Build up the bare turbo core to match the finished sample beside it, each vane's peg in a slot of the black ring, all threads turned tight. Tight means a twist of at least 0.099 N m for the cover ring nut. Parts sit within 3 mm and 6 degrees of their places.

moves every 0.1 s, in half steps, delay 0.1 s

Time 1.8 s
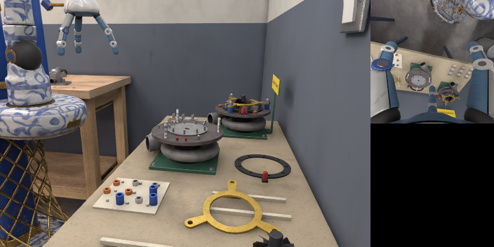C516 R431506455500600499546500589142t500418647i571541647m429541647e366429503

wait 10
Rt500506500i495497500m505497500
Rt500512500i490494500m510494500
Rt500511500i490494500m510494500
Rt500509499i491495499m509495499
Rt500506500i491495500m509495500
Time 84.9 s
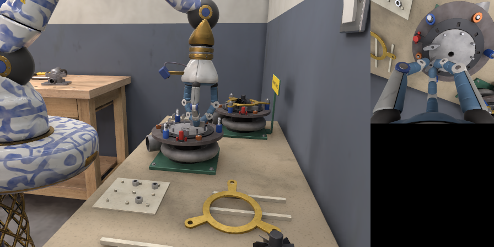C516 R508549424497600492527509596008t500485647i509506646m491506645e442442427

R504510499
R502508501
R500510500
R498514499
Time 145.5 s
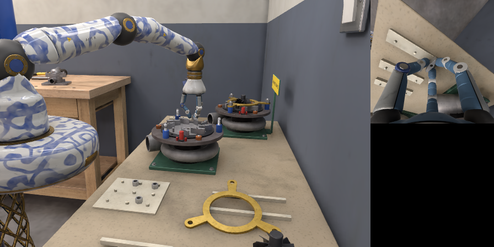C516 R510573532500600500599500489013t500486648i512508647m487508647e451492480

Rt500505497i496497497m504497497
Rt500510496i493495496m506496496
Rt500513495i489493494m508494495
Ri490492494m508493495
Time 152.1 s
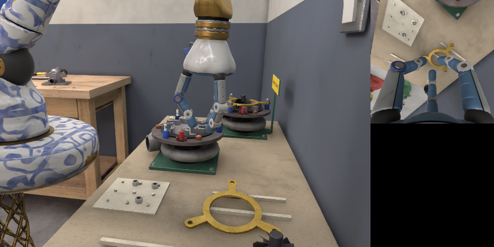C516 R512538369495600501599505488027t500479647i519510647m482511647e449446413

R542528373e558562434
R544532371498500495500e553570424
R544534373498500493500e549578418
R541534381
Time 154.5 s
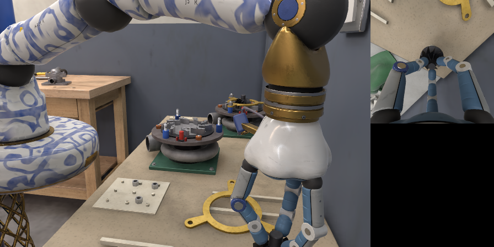C516 R527556324500600500599500488018t500484647i514509647m485509647e467484378

Rt500506500i495497500m504498500
Rt500500499i495497500m504498500
Rt500499499i499499500m505497500
Rt500510495i490494494m509494495
Rt500520491i481489487m518490488
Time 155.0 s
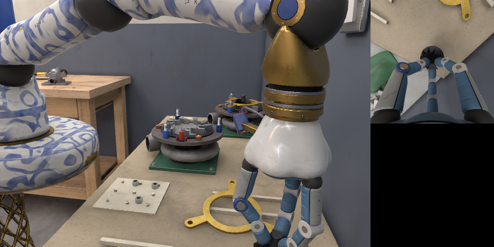C516 R527556324500600500599500488012t500486647i512507647m488507647e467484378

Ri480488486m519489486
R500496500t500517492i481489488m518490488
R500488500i481488487
R500476500t500517491i480487486m519488487
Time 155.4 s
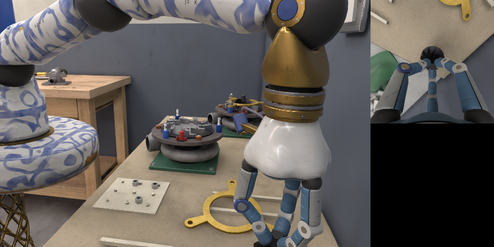C516 R527556324500600500599500488010t500488647i511507647m488507647e466484378

R500462500t500519490i478485484m521487485
R500456500t500521488i476484481m524485482
R500450500t500522487i475484480m525485481
R501448504
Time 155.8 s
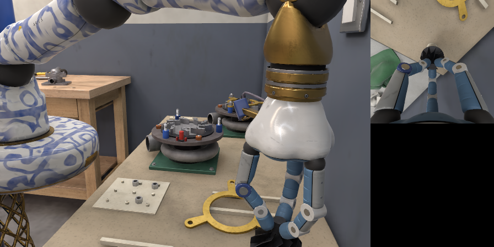C516 R527547324500600500599500488010t500488647i511507647m489507646e465483378

R495448519
R489452541
R485454571
R477458598
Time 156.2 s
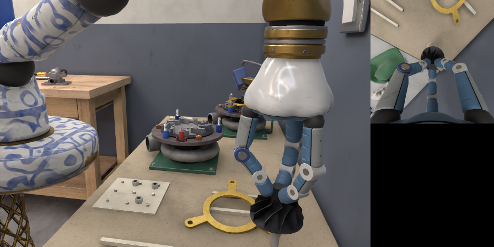C516 R525537332500600500599500487010t500488647i511507646m489507646e463471385

R470462617
R468464624e459414596
R469470627e455426590
R470474630e450436580
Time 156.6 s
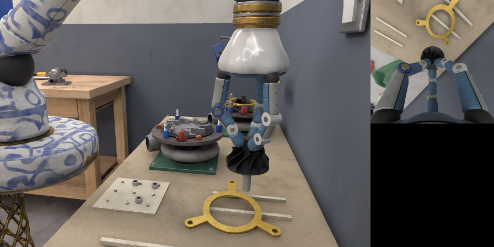C516 R520531354501600499599499488010t500488647i511507646m489507646e455452405

R468478629
R468480631
R470482630
R470486630
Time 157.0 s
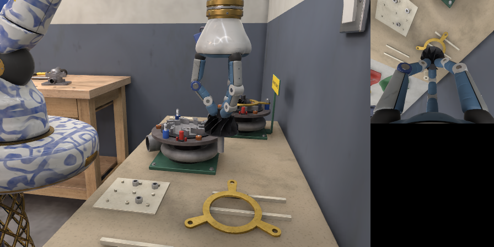C516 R513527384501600499599499488010t500488647i511507646m489507646e442441418

R470490630
R470492630
R469498631
R469506627t500521488i475483481m525484481
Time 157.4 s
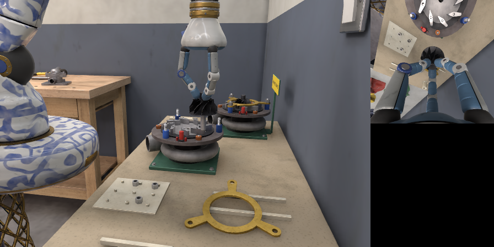C516 R507526411501600499599499488010t500488647i511507646m489507646e431436425

R473514616
R477522598
R485530565
R491532537
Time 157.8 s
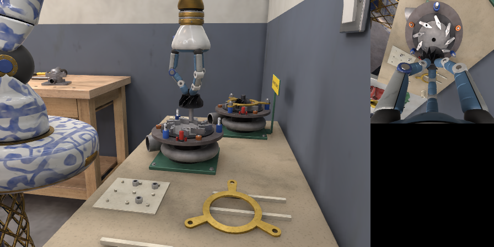C516 R502530431500600500599500488010t500488647i511507646m489507646e427435430

R496520516
hold
hold
hold
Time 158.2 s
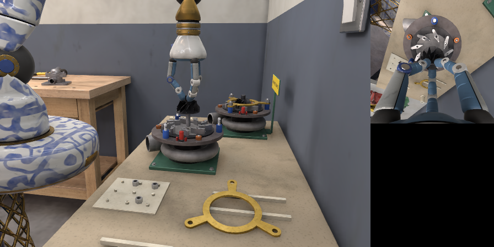C516 R502534434500600500599500488010t500488647i511507646m488507646e428435431

hold
R501502498503500503500
R501504496504500506500
R501506496
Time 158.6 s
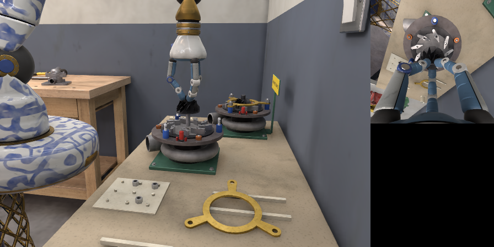C516 R502534434499600501599501487010t500488647i511507646m488507646e430436431

R499506497
R498512499i476482481
R500518500e507504511
R500522500
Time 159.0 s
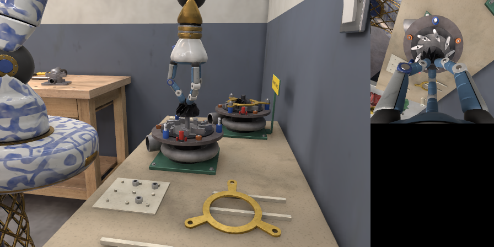C516 R502537433497600502599503487010t500488647i511507646m489507646e431437432

R499522502
R498524499
R500524500
R500522500
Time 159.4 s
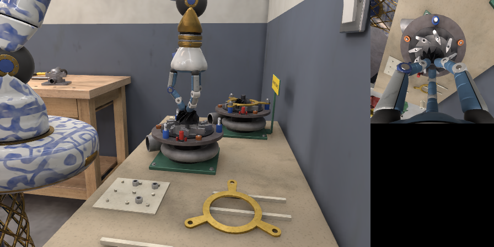C516 R502542433497600502599503488010t500488647i511507646m489507646e433438433

R500520500
R498512499
hold
hold
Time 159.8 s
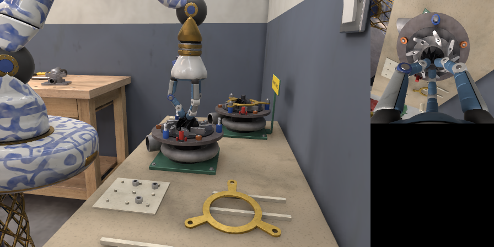C516 R502545433498600502599503488010t500488647i511507647m489507646e435439433

hold
R500500500t500511495i487491492m513491492
Rt500501500i499500500m501500500
Rt500499500i501500500m499500500
Rt500499500i501500500m499501500
Rt500498499i501500499m499501499
R501498498t500498499i502501499m498501499
R501482496t500491499i508504500m492504500
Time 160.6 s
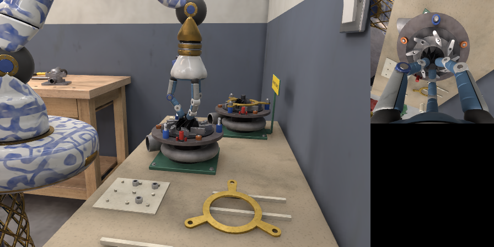C516 R502545433498600502599503488017t500484647i514508646m486509646e435439433

R504468489t500487500i512507500m488507501
R509470469500504500500t500484500i514508500m485508500
R517484442503510499500t500483500i515509500m484509500
R526504416504522499500t500483500i516509500m484509500
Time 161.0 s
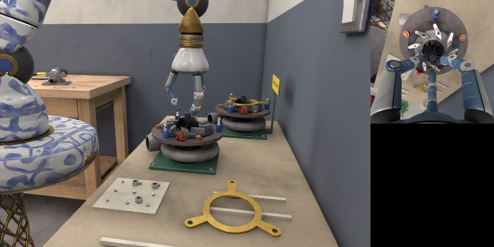C516 R504540427498600503599502485050t500467647i528516647m471517646e434438431

R531518396507530498500t500483500i516509500m484509500
R535530385507536498500t500483500i516509500m484509500
R535536379507538498500m490506500
R535544379506540500500
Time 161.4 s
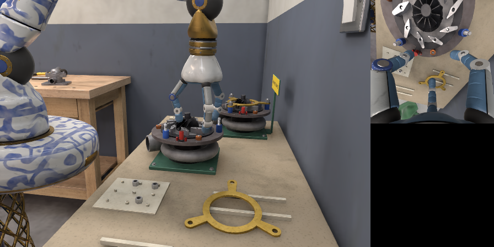C516 R510546404500600508592504461092t500446647i546527647m453527647e444443424

R537548381506540500500
R535554385506540500500e567558450
R534558389506538500500
R529560402506534500500
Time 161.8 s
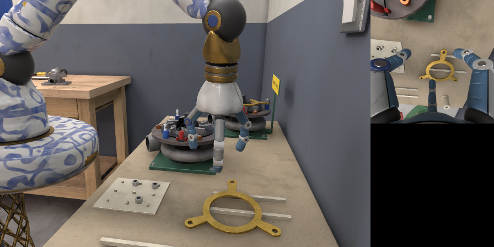C516 R518557380501599513578507437095t500444647i548528647m452528647e458455413

R523558419506528500500
R516550444503518499500
R512542468501508498500
R504524489
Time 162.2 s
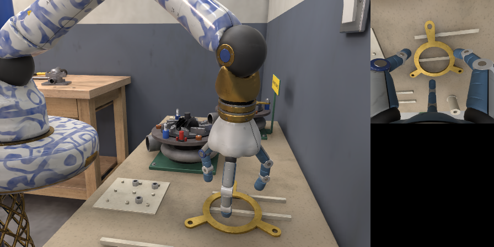C516 R521567368503599516568510427096t500444647i548528647m452528647e465465403

hold
hold
hold
hold
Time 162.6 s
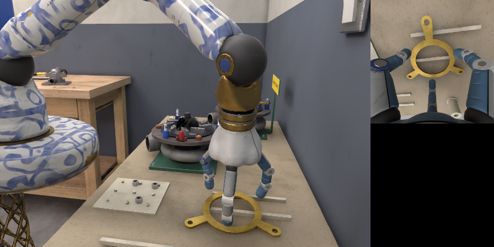C516 R521569367503599516568509427096t500444647i548528647m452528647e466465403

hold
R501510498
R501520498498500499500
R501522498
R501518498497502501500
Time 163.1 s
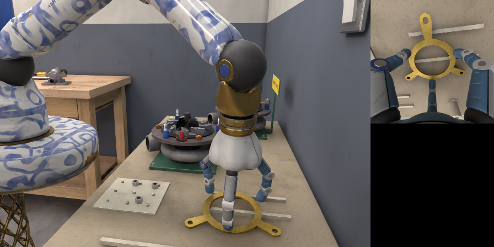C516 R522572367504599515568509427096t500444647i548528647m452528647e467467403

hold
R500506500500500500500
Rm499501500
Rm499501500
hold
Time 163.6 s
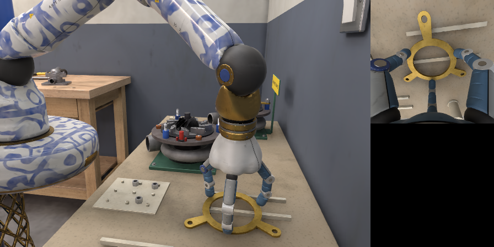C516 R522572366503599514568508427096t500444647i549528647m452527646e467467403

Rm499501501
hold
hold
Rm499502501
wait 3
Ri499500500
Rm498502500
hold
hold
Rt500500499m499503500
hold
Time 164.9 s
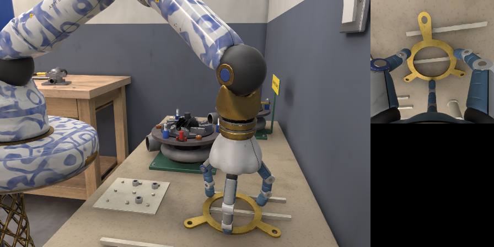C516 R522572366503599514568508427096t500444647i548528647m451528646e467467403

hold
hold
hold
Rt500500501
